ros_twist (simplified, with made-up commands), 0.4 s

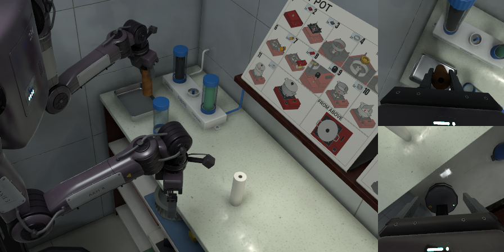R 442 -30 175, 0 0 -100, 0 -100 0, 110. L 339 561 146, 18 22 -96, 79 -61 0, 37. Base. Camera 437 -746 1082, 4 74 -67, 100 -1 5

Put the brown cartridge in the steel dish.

right_twist: {linear: {x: 0.000, y: 0.000, z: 0.000}, angular: {x: 0.00, y: 0.00, z: 0.00}}
right_gripper: {position: 0.110}
left_twist: {linear: {x: -0.060, y: -0.008, z: -0.017}, angular: {x: -0.04, y: 0.04, z: 0.06}}
left_gripper: {position: 0.032}
cmd_vel: {linear: {x: 0.000, y: 0.000}, angular: {z: 0.000}}
